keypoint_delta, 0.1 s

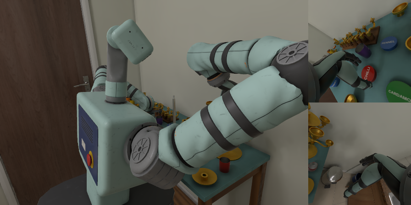R 230 245 554, 1 100 0, 100 -1 -6, 81, tips 13 -10 103, 18 89 104, 3 90 105. L -44 538 1119, 0 100 0, -10 0 -99, 60, tips 13 -3 105, 18 -75 105, 4 -75 105. Base. Camera 580, -2 33 94, 100 6 0

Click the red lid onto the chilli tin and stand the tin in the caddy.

R500500500t500500500 L500509500499499496500499505t500500500i500500500m500500500 B500500500
